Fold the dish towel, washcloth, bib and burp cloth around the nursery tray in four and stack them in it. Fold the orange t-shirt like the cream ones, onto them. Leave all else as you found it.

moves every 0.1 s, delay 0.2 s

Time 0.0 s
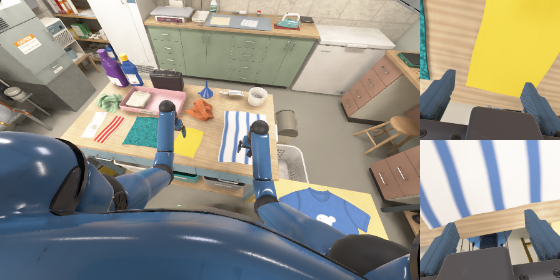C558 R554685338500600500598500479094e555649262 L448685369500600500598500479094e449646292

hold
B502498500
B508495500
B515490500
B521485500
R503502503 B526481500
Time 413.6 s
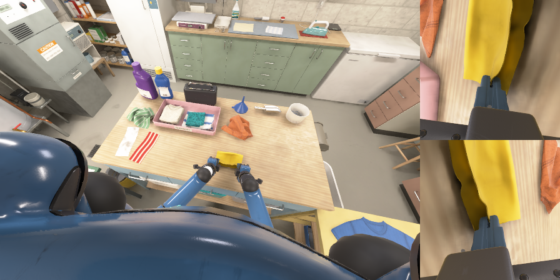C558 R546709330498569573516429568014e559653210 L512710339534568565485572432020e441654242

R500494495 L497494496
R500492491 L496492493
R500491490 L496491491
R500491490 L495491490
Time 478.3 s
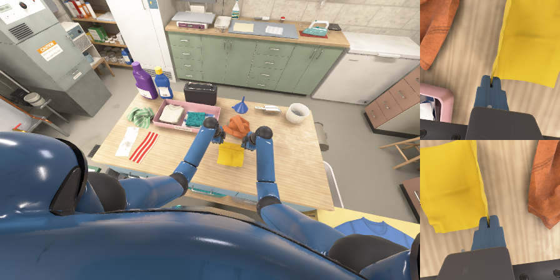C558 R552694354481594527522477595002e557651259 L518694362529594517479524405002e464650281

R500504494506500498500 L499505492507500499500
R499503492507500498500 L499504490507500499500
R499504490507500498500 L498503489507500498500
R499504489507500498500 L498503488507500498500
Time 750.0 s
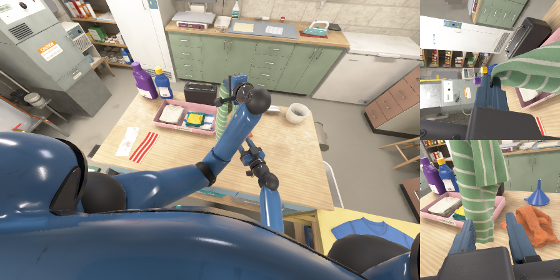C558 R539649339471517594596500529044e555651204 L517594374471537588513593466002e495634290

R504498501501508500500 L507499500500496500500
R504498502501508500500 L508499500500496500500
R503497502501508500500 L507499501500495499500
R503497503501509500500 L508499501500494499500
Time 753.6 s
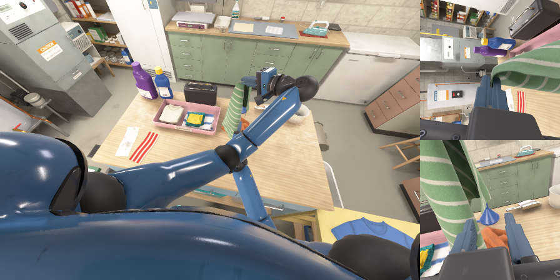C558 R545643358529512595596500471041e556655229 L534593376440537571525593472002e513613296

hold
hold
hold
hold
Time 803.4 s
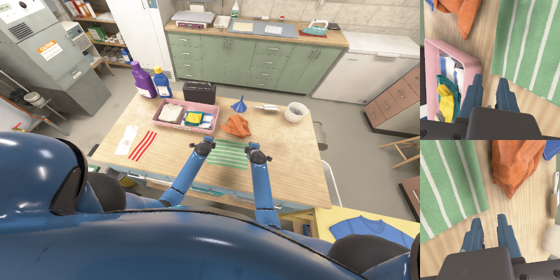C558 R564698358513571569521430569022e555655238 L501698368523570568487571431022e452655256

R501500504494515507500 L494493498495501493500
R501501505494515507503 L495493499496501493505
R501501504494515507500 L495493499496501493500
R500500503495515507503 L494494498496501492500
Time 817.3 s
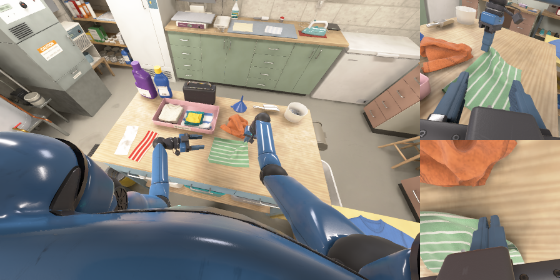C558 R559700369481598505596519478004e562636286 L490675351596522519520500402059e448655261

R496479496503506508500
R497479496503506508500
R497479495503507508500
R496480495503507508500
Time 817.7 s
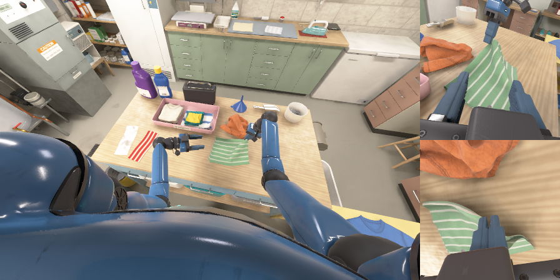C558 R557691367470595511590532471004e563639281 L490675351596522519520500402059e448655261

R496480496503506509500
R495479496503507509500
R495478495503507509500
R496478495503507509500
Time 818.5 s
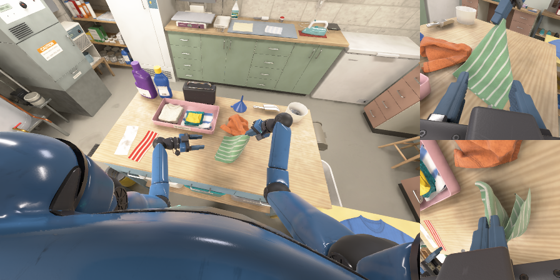C558 R553670363452582532569558457004e565646270 L490675351596522519520500402059e448655261

R495479496504510505500
R495479496505511505500
R495480497505511505500
R495479498505511505500
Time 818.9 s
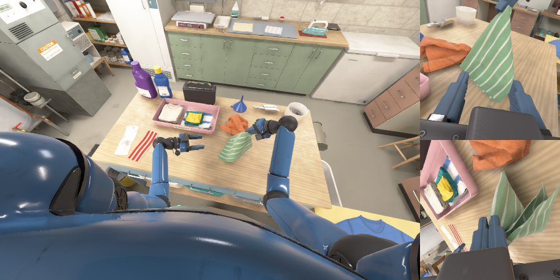C558 R552661361452575545557566451004e563649263 L490675351596522519520500402059e448655261

R495479498505511505500
R495480498504510505500
R495480500504510505500
R496480501505511505500
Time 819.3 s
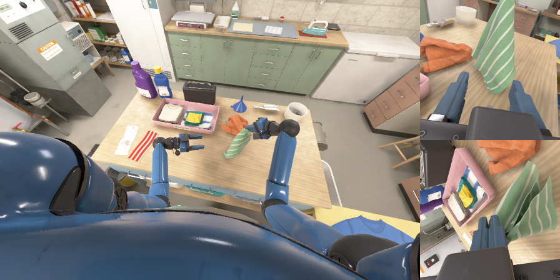C558 R550653360455569557544573448004e561651258 L490675351596522519520500402059e448655261

R497480501505511503500
R498480502504511502500
R498480502504511502500
R498480502504511501500
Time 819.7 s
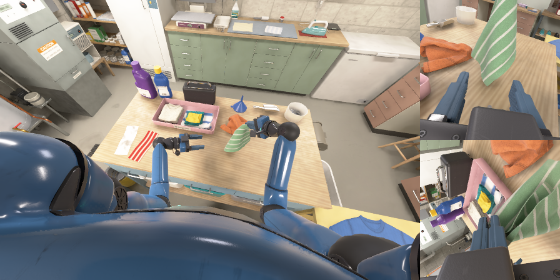C558 R548644361461562568531578447004e559652255 L490675351596522519520500402059e448655261

R498481502504510501500
R499482502504510501500
R499482502504511501500
R499482502503510501500
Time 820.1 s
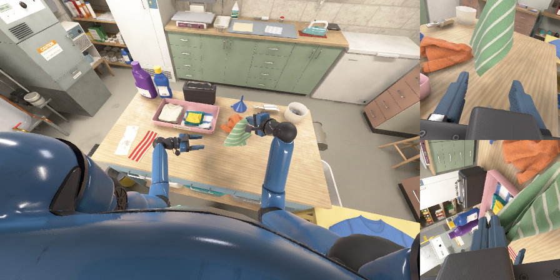C558 R547635362472557577521582447004e558652254 L490675351596522519520500402059e448655261

R499483502503509501500
R499483502503509501500
R499484501503509501500
R499485501503509501500
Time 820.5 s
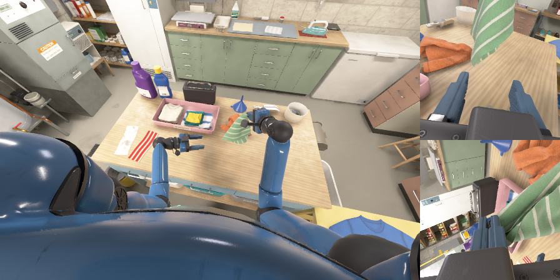C558 R547628363484553583512585449004e556651256 L490675351596522519520500402059e448655261

R499486501503508500500
R499487501503508500500
R499487501503507501500
R499487500502506501500
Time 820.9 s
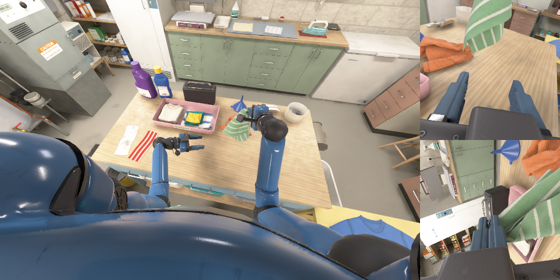C558 R547621363495549587504587451004e553651258 L490675351596522519520500402059e448655261

R500489500502506500500
R500491501502506500500
R500494501
R499498500
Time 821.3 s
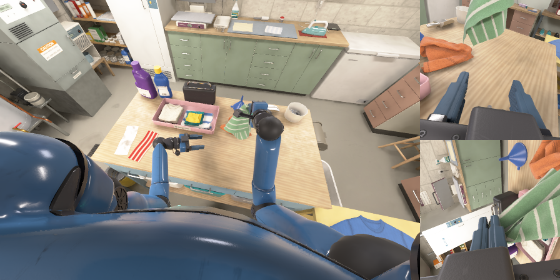C558 R546615364504545589498589455004e551650260 L490675351596522519520500402059e448655261

hold
hold
hold
hold
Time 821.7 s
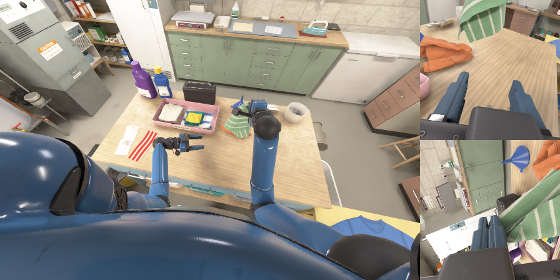C558 R546615364505545589498589455004e551650261 L490675351596522519520500402059e448655261

hold
hold
hold
hold
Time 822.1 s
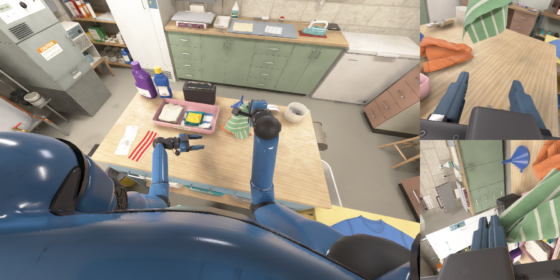C558 R546615364504545589498589455004e551650261 L490675351596522519520500402059e448655261

hold
hold
hold
hold
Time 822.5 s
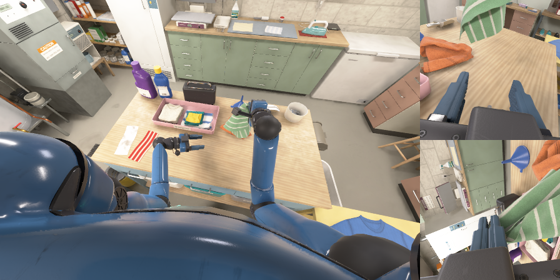C558 R546615364504545589498589455004e551650260 L490675351596522519520500402059e448655261

hold
hold
hold
hold
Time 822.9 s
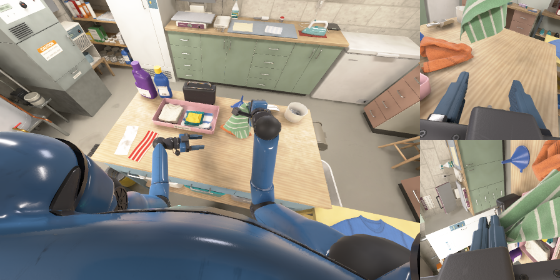C558 R546615364504545589498589455004e551650260 L490675351596522519520500402059e448655261

hold
hold
hold
hold
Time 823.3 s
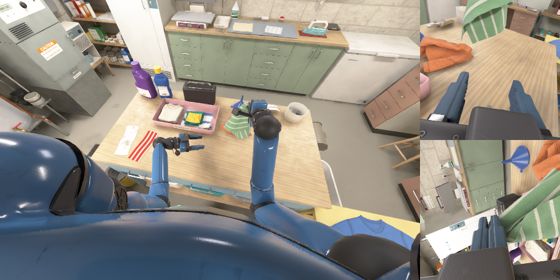C558 R546615364504545589498589455004e551650261 L490675351596522519520500402059e448655261

hold
hold
R500499500499501498500 L501498499500499500500
R500498501499501495500 L503496499500497499500
R499498502498501493500 L503495498501496499500
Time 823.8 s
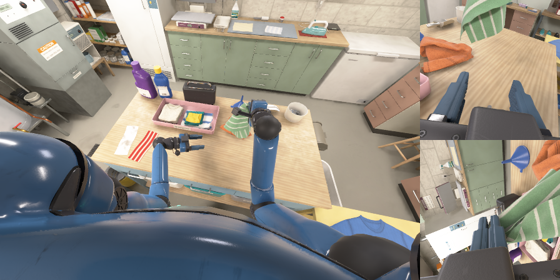C558 R546615364506546589499589454004e551650261 L490675351595522520521500402059e448655261

R498498502498502493500 L503494498501496499500
R498497502498502492500 L504495498500495499500
R498497503498502491500 L505494498500495499500
R498497503498502490500 L505494498501495499500
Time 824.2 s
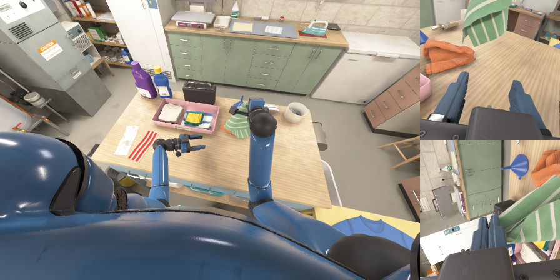C558 R546614365513547587508587452004e548648264 L492673350594520527527500404059e449655256

R498497503497502490500 L505493498501494499500
R498497503497502490500 L506493497500494499500
R498496503497502489500 L506493497501494499500
R497496503497503488500 L506493497501493499500
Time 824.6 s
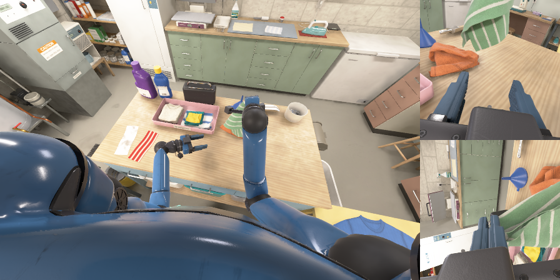C558 R545613366523548585519583448004e545646267 L494670349592519535535500406059e450655250

R496497504497503488500 L506492497500493499500
R497496504497502488500 L505492498501493499500
R497496503497502489500 L505493498501493498500
R497496504497503489500 L506492497501494498500
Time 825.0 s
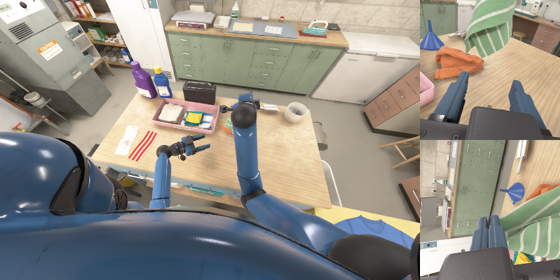C558 R544612368534547582531577444004e541644271 L496667348588518543544500410059e451655242

R496497504497503488500 L506492497501494499497
R496497504497502488500 L506493497500493499500
R496496503498502489500 L505493497500493499500
R496497503498502490500 L505493497501494499500
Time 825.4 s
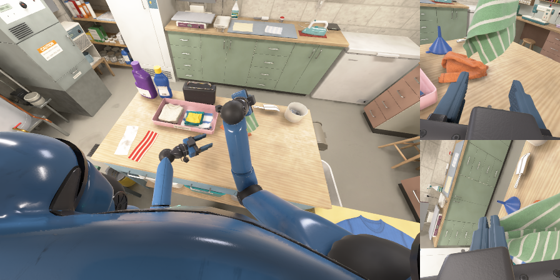C558 R542610370545543578541567439004e537642273 L499664347584516552553501415059e450654236

R496497504497502490500 L505493498501494499500
R496496504497502490500 L505493498500494499500
R496497503498502491500 L505493498501495499500
R496498503498502492500 L504495498501495499500
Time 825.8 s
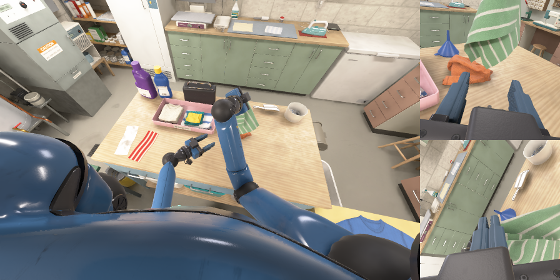C558 R540609372555538574550556434004e534640275 L502660346578514561562500421056e448652231

R497497503498501492500 L504495498500496499500
R497497502499501493500 L504495498500497499500
R497499501499501494500 L503496498501497499500
R498499501
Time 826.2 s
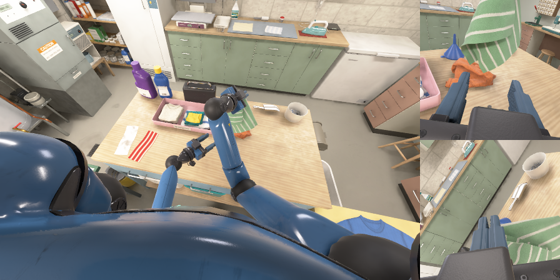C558 R539608373561533572555548432004e531639276 L504658346574512566567500425056e446652228

L500499500500499500500
L500499500
hold
hold
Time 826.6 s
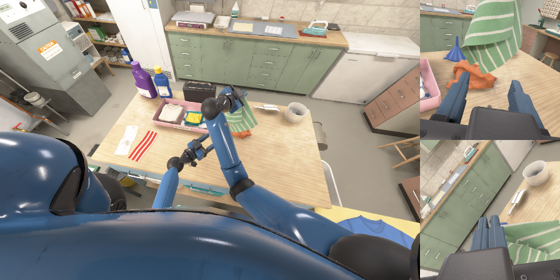C558 R538607373562531572556546431004e531639276 L504658345573512568568500427056e445651227

hold
hold
hold
hold
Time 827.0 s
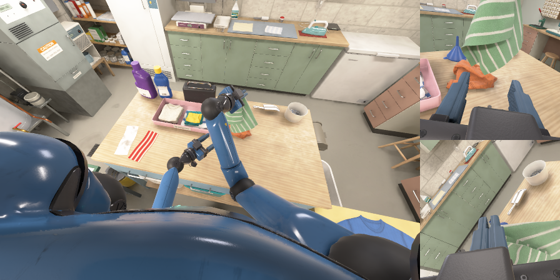C558 R538607373562532572556546431004e531639276 L504658345573512568568500427056e445651227

hold
hold
R499500500500501500500 L500501501498499501500
R497500501500502500500 L501503502497497502497
R496500501500503500500 L501504502497496503500
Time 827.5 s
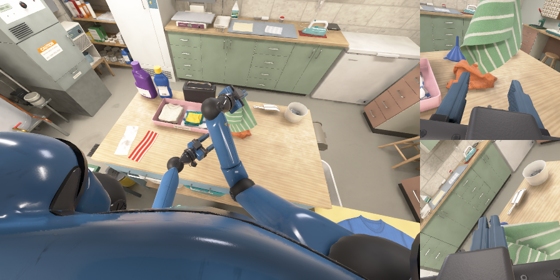C558 R538608373562532571556546431004e531639276 L504658345572512568568500427056e445651227

R496500501500503500500 L501504502496495503500
R495499502500502500500 L501504503496495503500
R494499502500502500500 L502504503496495504500
R494500501500503500500 L502505503495494504500
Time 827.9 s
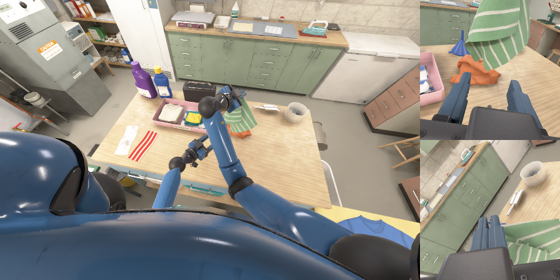C558 R537608374565532569553546429004e529637278 L504660346567519572573498432053e443651228

R494500501500503500500 L502505503495493504500
R494499502500503500500 L502504504495493504500
R494499502500504500500 L502504504495494504500
R494500502500504500500 L501505504494493504500
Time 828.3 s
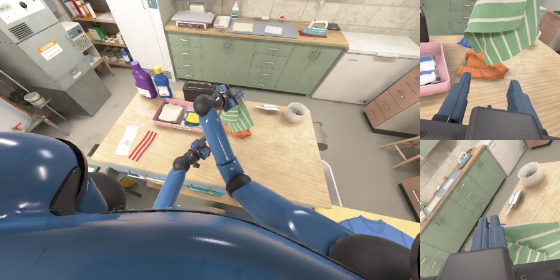C558 R534608375568532566550546426004e526635280 L505662348559528576579499439053e441652230

R493500502500504500500 L501505504494493504497
R492499502500504500500 L501505504494493505500
R492499501500504500500 L501505504494492505500
R492500501500504500500 L501503505496490503500
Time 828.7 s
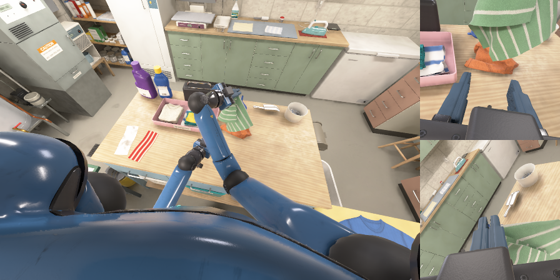C558 R531607376572531561545546423004e523631282 L506664350549538578585499448053e440653235

R492500502500504500500 L501502505498488502500
R492501502499503500500 L501502505500487501500
R491500503500503500500 L501502505502486500496
R491500502500504500500 L501502504503485499500
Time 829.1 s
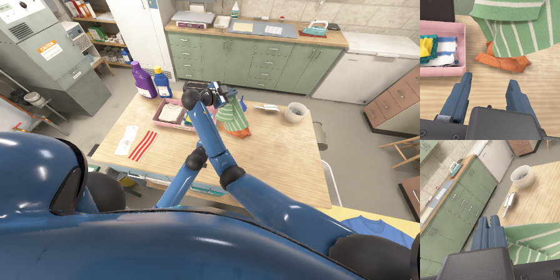C558 R527608376576532557540546421004e520628285 L506665352533545583593500462050e441654240

R491500502500504500500 L501501505503485499500
R490501502500504500500 L500500505502486500500
R491501502500504500500 L500500505502486500497
R491502502500504500500 L500501505503486499500
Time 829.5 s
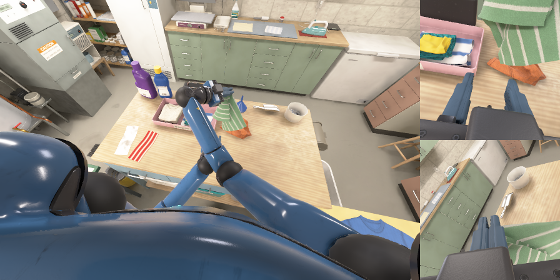C558 R523608378579531552536545418004e516623287 L507666354514541590599501484046e443655246

R491501502500504500500 L500500505503486499500
R491501501500504501500 L499499505503486500500
R491501501500504501500 L498499506504486501500
R492501501500503500500 L498499506506486502500
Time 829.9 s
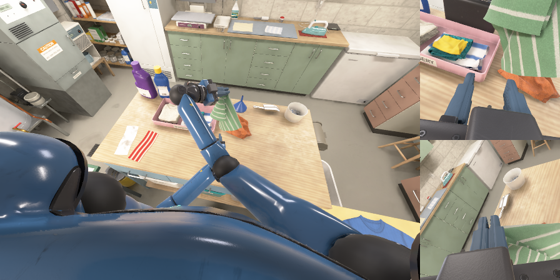C558 R518609378583532546530546416004e513618290 L507666357492536593600500508043e450655252

R492501501500503500500 L498498506507487503497
R492501501500503500500 L498497507507488504500
R493501501500503500500 L498496507508488504496
R493501501500503500500 L497496506508488503500
